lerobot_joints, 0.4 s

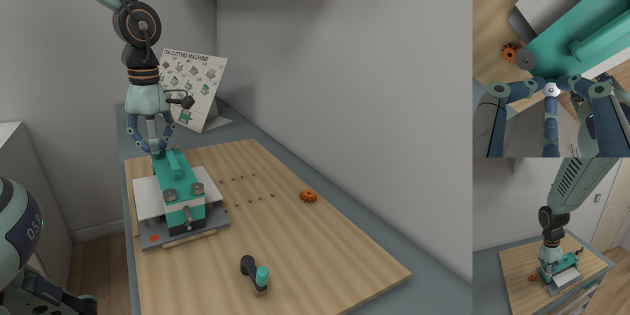R joints -6 14 131 -2 30 163, 354 35 971, 0 -1 -100, -91 -41 0, 19, tips 0 -17 145, 14 8 145, -16 8 145. Torso joints 313. Base. Camera 308 -504 1237, 37 79 -49, 91 -41 3
{"j1.pos": -5.9, "j2.pos": 14.4, "j3.pos": 130.5, "j4.pos": -1.8, "j5.pos": 30.2, "j6.pos": 163.3, "grip.pos": 13, "thumb_x.pos": 0.0, "thumb_y.pos": -17.5, "thumb_z.pos": 144.9, "index_x.pos": 14.5, "index_y.pos": 7.8, "index_z.pos": 144.9, "middle_x.pos": -15.8, "middle_y.pos": 8.3, "middle_z.pos": 145.0, "t1.pos": 312.6, "forward.pos": 0.0, "left.pos": 0.0, "turn_left.pos": 0.0}

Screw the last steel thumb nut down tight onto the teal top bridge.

{"j1.pos": -5.8, "j2.pos": 14.2, "j3.pos": 130.5, "j4.pos": -1.8, "j5.pos": 30.4, "j6.pos": 169.1, "grip.pos": 3, "thumb_x.pos": 0.0, "thumb_y.pos": -6.9, "thumb_z.pos": 139.8, "index_x.pos": -0.3, "index_y.pos": 2.5, "index_z.pos": 137.0, "middle_x.pos": -2.6, "middle_y.pos": 0.0, "middle_z.pos": 137.0, "t1.pos": 312.6, "forward.pos": 0.1, "left.pos": 0.0, "turn_left.pos": 0.0}
